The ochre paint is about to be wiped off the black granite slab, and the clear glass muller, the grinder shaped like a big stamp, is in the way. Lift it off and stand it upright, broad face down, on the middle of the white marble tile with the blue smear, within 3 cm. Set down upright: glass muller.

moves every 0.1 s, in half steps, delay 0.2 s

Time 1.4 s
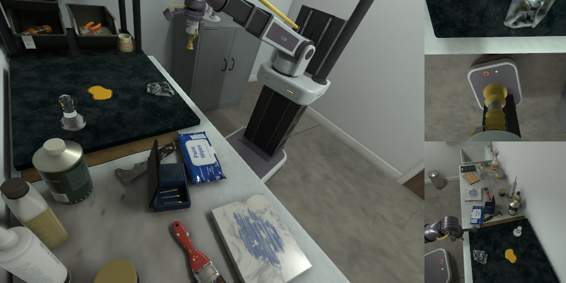C543 R493577447500600500428500570040e513536460

hold
R494500496
R487500490
R472502479
R459502467
R443504454
R427504443
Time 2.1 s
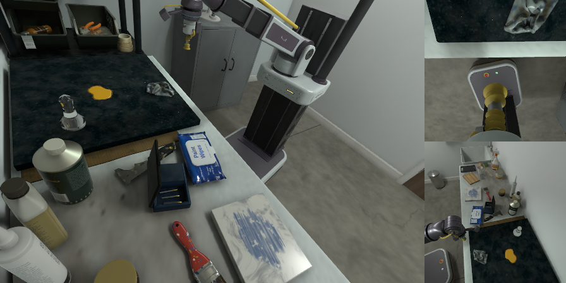C543 R488577443500600500428500570040e508536456

R416504437
R410504431
R411506430
R411504428
R409504429
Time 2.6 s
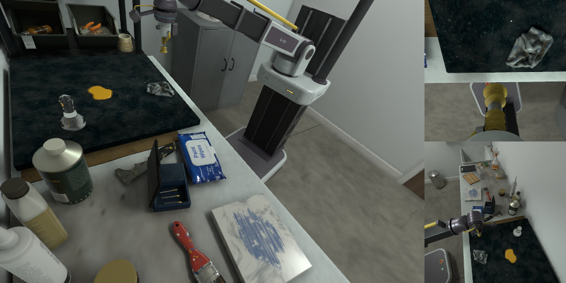C543 R468578427500600500428500570040e488536440

R410504431
R410506431
R410504431
R409506429
R409510429
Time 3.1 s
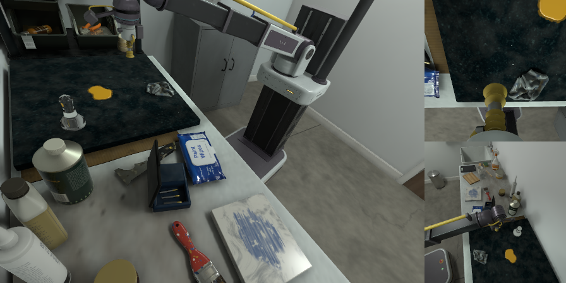C543 R445579409500600500428500570040e465537423

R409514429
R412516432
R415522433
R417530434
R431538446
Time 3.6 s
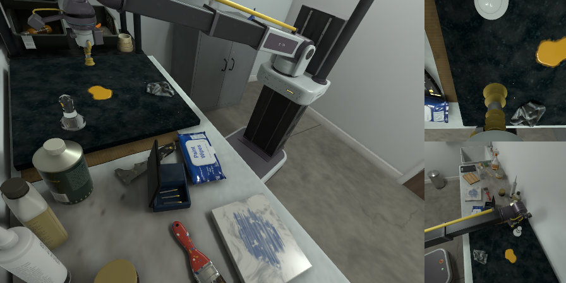C543 R422583392500600500428500570040e442539406

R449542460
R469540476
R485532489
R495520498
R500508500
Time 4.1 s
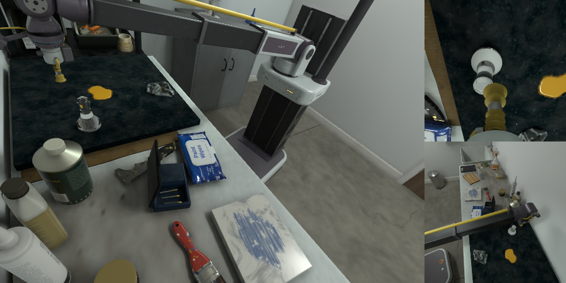C543 R410593382500600500428500570040e431548396

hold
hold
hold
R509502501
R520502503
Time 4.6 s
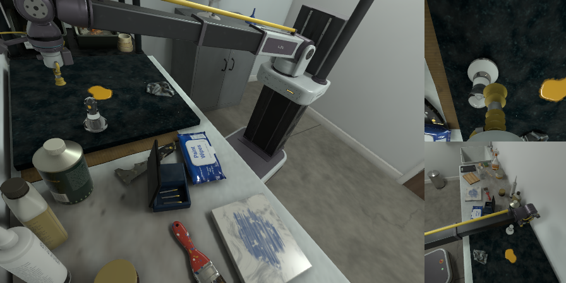C543 R410594382500600500428500570040e431549396

R536502505
R550502506
R557504507
R557504507
R543502506
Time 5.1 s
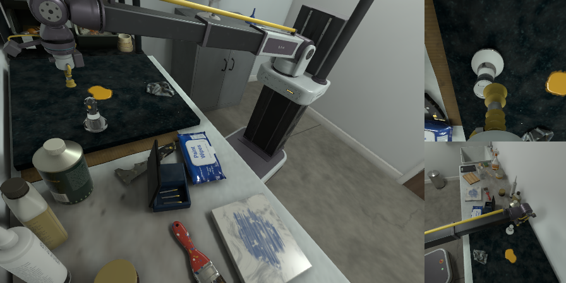C543 R420595383500600500428500570040e440550398

R529502503
hold
hold
R500500500
hold
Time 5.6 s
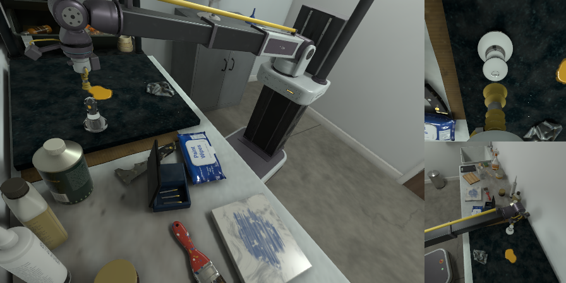C543 R426595384500600500428500570040e446550399

hold
R500508500
R500518500
R500528500
R500532500
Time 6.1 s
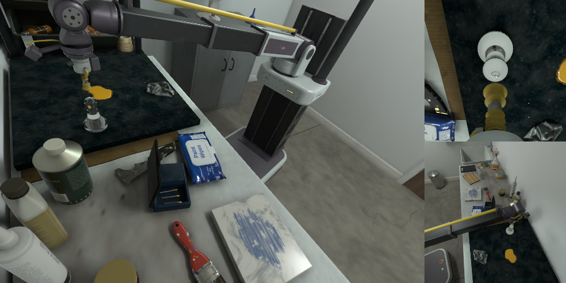C543 R427597384500600500428500570040e446551399

R500528500
R500522500500500500460
R500516500
R500514500
hold
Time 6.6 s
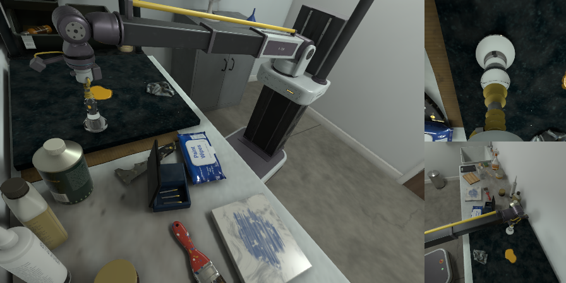C543 R427603384500600500428500570000e447557399

hold
hold
hold
R500496500
R500486500
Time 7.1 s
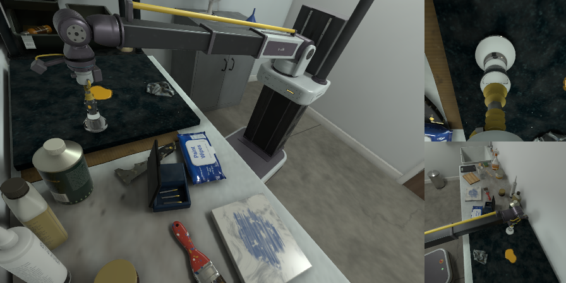C543 R427604384500600500428500570000e446558399

R502468499
R504452499
R510440494
R516440491
R520452490
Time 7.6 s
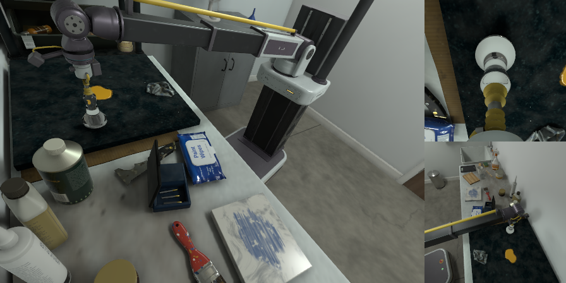C543 R427596384500600500428500570000e447551399

R516468491
R509484494
hold
hold
hold
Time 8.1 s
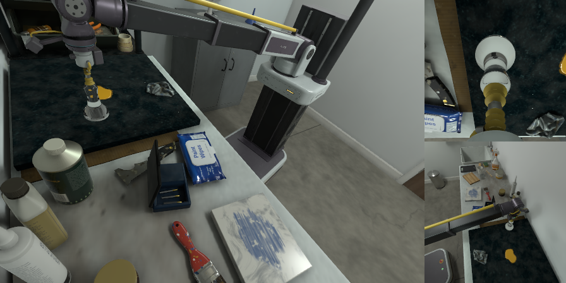C543 R430589382500600500428500570000e450545397

R511498500
R523498497
R541496494
R557496492
R578498490
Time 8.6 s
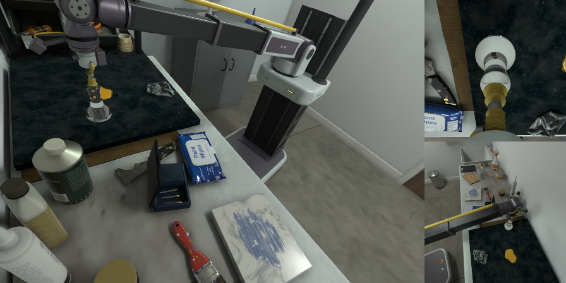C543 R434589381500600500428500570000e454545397

R594498488
R607496487
R615496486
R619496484
R618498483
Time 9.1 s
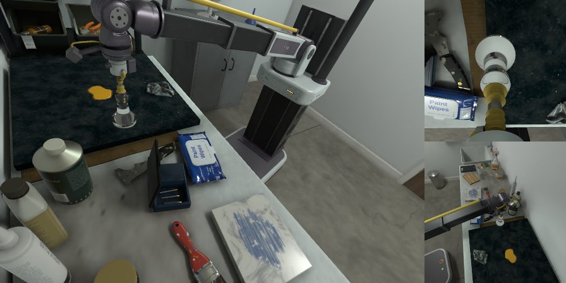C543 R458589378500600500428500570000e476545395

R617496479
R612496474
R611496464
R609498456
R605498445
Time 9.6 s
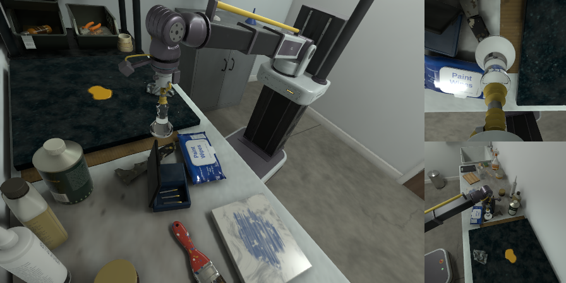C543 R487589372500600500428500570000e503545391

R599498436
R589498427
R586498418
R580498414
R579498412
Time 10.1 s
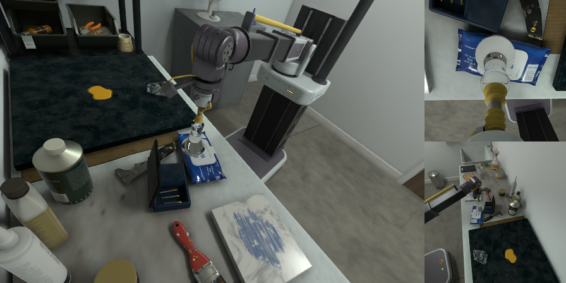C543 R512589355500600500428500570000e525545376

R579498412
R579496412
R579496412
R577496413
R577498413
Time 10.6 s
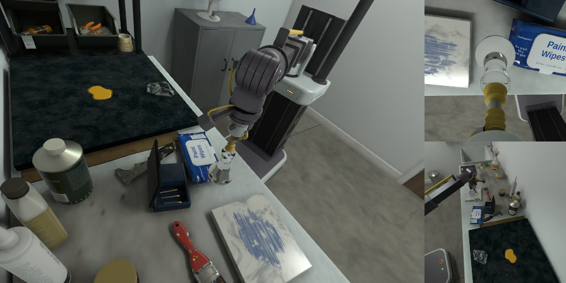C543 R532589333500600500428500570000e542545355

R578502410
R575512414
R569524420
R556540436
R542550455
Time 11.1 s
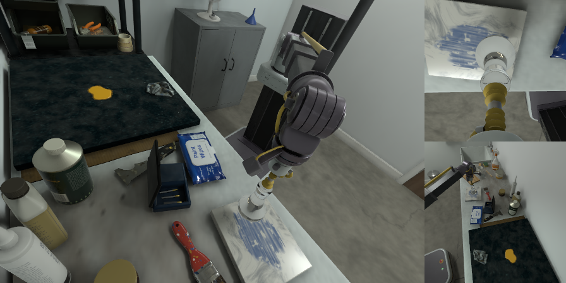C543 R551592311500600500428500570000e559547335

R521548477
R511538489
R504528499
R501518502
R498514501
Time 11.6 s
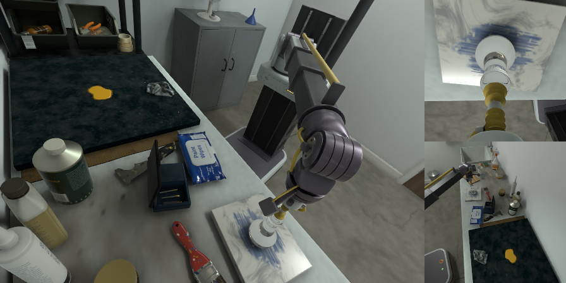C543 R557603305500600500428500570000e564558329

R498512501
hold
hold
R500506500500500500530
hold
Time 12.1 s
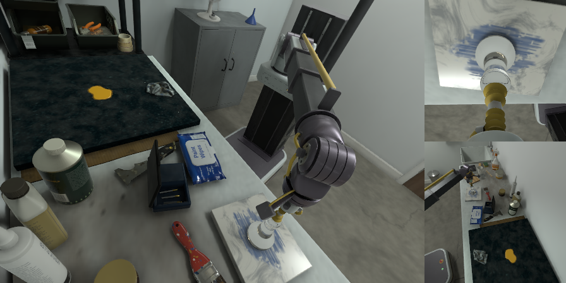C543 R557605305500600500428500570000e564560329

hold
hold
hold
hold
hold
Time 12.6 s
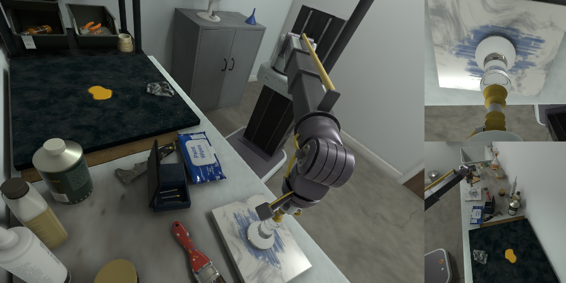C543 R557606305500600500428500570040e564560329

hold
R500496500
R500490500
R500478500
R500468500
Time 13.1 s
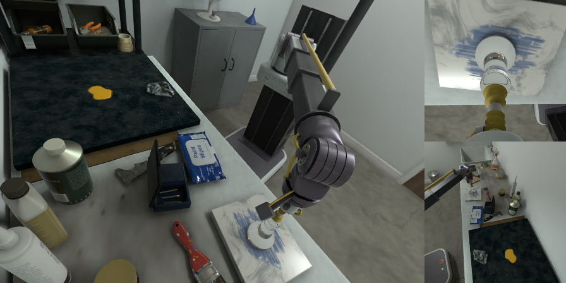C543 R557605305500600500428500570040e564559329

R500452500
R500438500
R498430501
R498432501
R500442500
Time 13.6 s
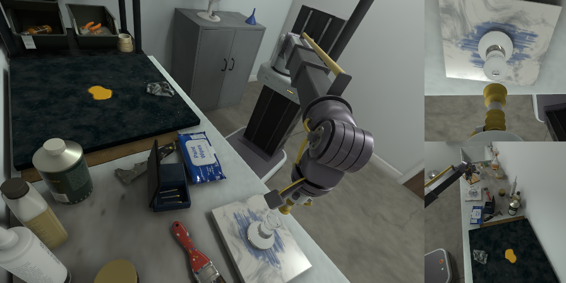C543 R557593305500600500428500570040e564548329

R500460500
R500476500
hold
hold
hold
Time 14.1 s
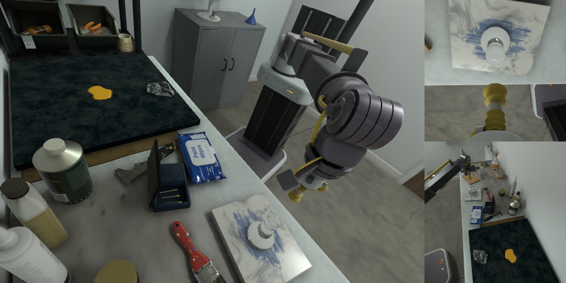C543 R557584305500600500428500570040e564540328

R500500500
hold
hold
hold
hold
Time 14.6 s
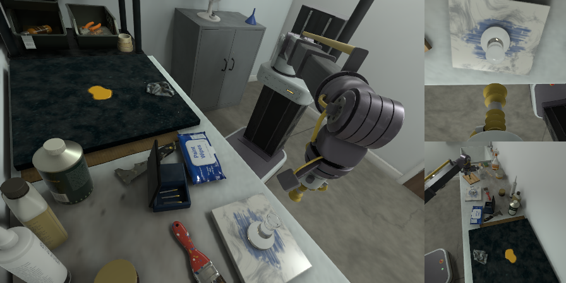C543 R557584305500600500428500570040e564540328

hold
hold
hold
hold
hold
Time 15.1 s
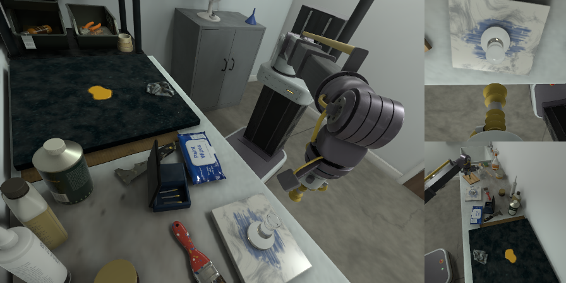C543 R557584305500600500428500570040e564540328

hold
hold
hold
hold
hold
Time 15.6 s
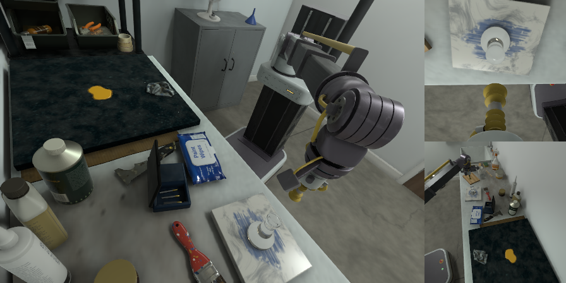C543 R557584305500600500428500570040e564540328

done
